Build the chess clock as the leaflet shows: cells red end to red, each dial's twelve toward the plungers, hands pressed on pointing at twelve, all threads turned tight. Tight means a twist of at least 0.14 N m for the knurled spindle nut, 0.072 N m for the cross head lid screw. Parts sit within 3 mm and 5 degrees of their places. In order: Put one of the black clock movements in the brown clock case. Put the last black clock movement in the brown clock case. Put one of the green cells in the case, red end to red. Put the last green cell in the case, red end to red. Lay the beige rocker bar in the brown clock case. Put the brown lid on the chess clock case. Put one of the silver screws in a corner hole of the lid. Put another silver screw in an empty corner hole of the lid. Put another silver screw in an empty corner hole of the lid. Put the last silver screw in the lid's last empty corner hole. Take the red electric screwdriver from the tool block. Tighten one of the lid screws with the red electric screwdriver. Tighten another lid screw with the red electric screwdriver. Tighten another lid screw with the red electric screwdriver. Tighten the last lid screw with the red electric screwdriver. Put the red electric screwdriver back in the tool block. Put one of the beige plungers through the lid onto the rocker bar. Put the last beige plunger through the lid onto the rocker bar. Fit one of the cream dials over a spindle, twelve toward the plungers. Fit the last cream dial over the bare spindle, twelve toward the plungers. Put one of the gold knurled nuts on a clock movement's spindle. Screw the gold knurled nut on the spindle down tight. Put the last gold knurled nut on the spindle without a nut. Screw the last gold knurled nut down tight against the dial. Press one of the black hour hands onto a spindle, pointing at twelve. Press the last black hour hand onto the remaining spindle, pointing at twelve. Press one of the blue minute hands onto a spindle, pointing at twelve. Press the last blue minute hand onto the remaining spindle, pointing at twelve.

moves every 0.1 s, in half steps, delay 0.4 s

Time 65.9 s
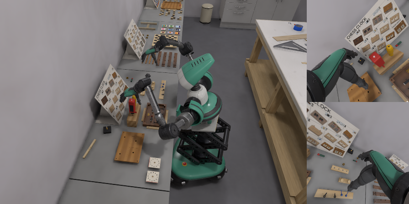C543 R491744624501600499405501532096t515488623i521606624m504606625r487607622l472604602e565738671 L462751520500600499595500468096t515512623i521394624m504394625r487393622l472396602e523763466

hold
R502494499 L502494499
R503482498e486500499 L503482498e493494504
R506466499501500502500e478494499 L506466499501500502500e491482505
R508454498e482482497 L506452499e495468503
R508448498e486472492 L508446498e495458508
R503440498e489466486 L503438498498500501500e493452511
R500448500500500500500e493466488 L500446500e498452508
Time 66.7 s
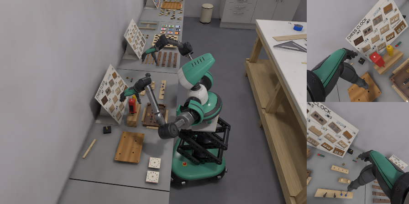C543 R491738624500600500405500532096t515488623i521606624m504606625r487607622l472604602e562737671 L463746520499600500595501468096t515512623i521394624m504394625r487393622l472396602e522761467

R498454501e496466490 L498452501e501454506
R498456501e499466491 L498456501e504456502
R500454500e500464488 L500454500e503456505
R500462500e499468491 L500460500e502462503
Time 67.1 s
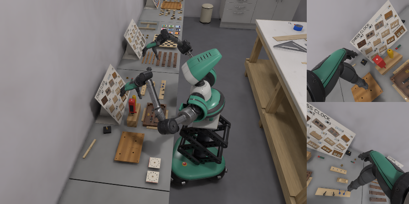C543 R492728624499600500405500532096t515488623i521606624m504606625r487607622l472604602e560731668 L464735520499600500595501468096t515512623i521394624m504394625r487393622l472396602e521752469

R500462500e499468491 L500460500e500464504
R498458501e498466489 L498458501e501460506
R498456501e497466488 L498458501e500460507
R498460501e497468488 L498458501e498460508
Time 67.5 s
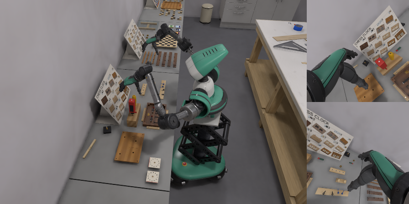C543 R492719624499600500405500532096t515488623i521606624m504606625r487607622l472604602e560723666 L464726520499600500595501468096t515512623i521394624m504394625r487393622l472396602e522743470

R498462501e495472489 L497460499e496464509
R497468502501500497500e493476488 L498464501e496468509
R496472500e494478490 L497472502e499470506
R496486500e490494492 L496484500499500498500e495486508
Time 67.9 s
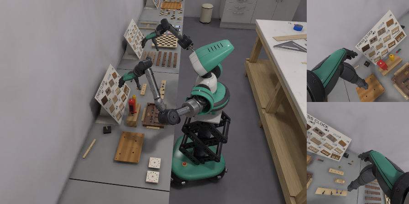C543 R492709624499600500405500532096t515488623i521606624m504606625r487607622l472604602e560716664 L463717520499600500595501468096t515512623i521394624m504394625r487393622l472396602e522734471

Re489508493 L497496502e492500510
Le494506506
R498500501
hold
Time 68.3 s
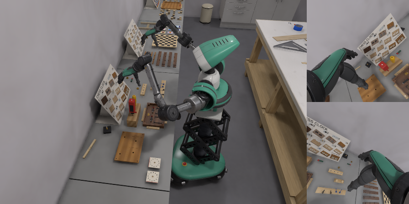C543 R491704624500600500405501532096t515488623i521606624m504606625r487607622l472604602e558713662 L463712520500600500595500468096t515512623i521394624m504394625r487393622l472396602e521729473

hold
L503498498
Ri501500500r500495501 L502498499
Rm501500500r500472499l501485506
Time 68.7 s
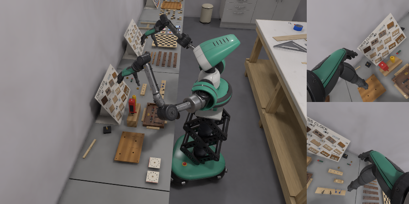C543 R491705625501600500405501532096t515488623i521606624m504606625r487607622l472604602e557714662 L462712520500600499595500468096t515512623i521394624m504394625r487393622l472396602e520730474

Ri502500500m502500500r501440477l505454502
Rr502443452l507438477
Rr505469449l506455454
Rr502494470l504484459
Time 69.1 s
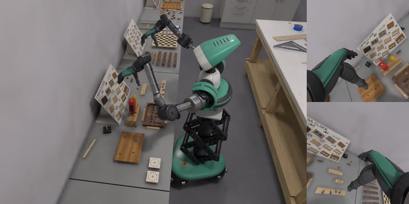C543 R491705624500600500405501532096t515488623i522605624m504606625r487596623l472600604e557714662 L462712520500600499595500468096t515512623i521394624m504394625r487393622l472396602e521730474

Rr500500493
Rr500500498l501500497
R499504506t500504501i500493501m500496500r500500498l501500498
R494520520t500510501i500487501m500490500e510510520
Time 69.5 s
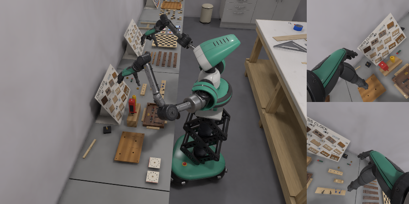C543 R491705625500600500405500532096t515488623i523606624m506606625r490540569l478538566e557714662 L462712520500600499595500468096t515512623i521394624m504394625r487393622l472396602e520730474

R485542540t500511501i501487500m500488500e524512539
R476562564t500508500i501496500m500489500e539514556
R471574583t500505500i500498500m500495500e544520560
R467580595498502501500i500498500m500499500e539534556
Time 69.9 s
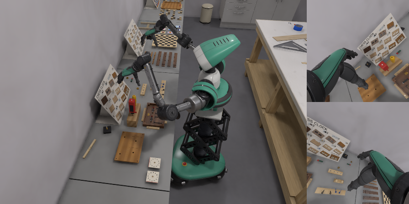C543 R490706626501600500405500532092t515493624i523597626m506602625r490540567l479539561e558715663 L462712520500600499595500468096t515512623i521394624m504394625r487393622l472396602e520730474

R465584599t500509501i499494500m500497500r500500498l500500498
R463582600500502500500t500503500i500499500m500499500r500500499l500500499
R463584600t499500500i500501500
R463582600501504502500t500497500r500500501
